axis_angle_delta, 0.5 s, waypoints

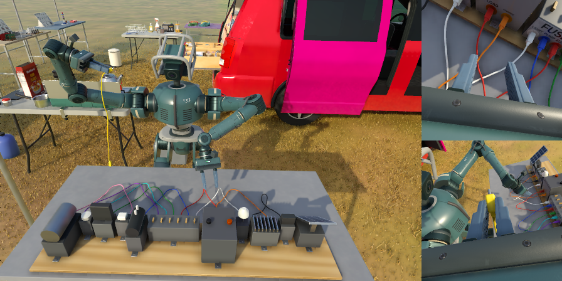R 361 -242 585, -2 93 -37, 100 2 -1, 12. L 548 201 130, 61 16 -77, 26 -97 0, 42. Base. Camera 1411 193 894, -85 0 -52, -1 100 2

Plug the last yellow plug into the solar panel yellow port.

right position: 0.0 0.0 1.0; rotation: 0.83 -0.48 -0.28 0.4; gripper: 0.0
left position: 0.0 0.3 -0.3; rotation: 0.02 -0.11 0.99 0.4
base: 0.0 0.0 0.0
